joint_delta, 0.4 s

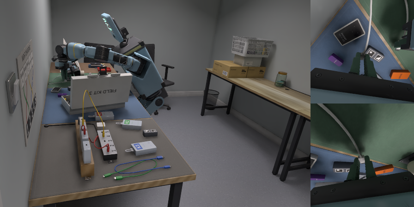R joints 127 -10 -97 39 -53 86 92, 552 123 40, -35 35 -87, -70 -71 0, 15. L joints 145 28 -112 70 -69 90 -14, 620 228 99, -5 6 -100, -79 -62 0, 11. Torso joints 319. Base. Camera 569 2106 630, -32 -88 -35, -95 31 9

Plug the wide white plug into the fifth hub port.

R615592548701456477573485 L607549524597483509606489 B500500500
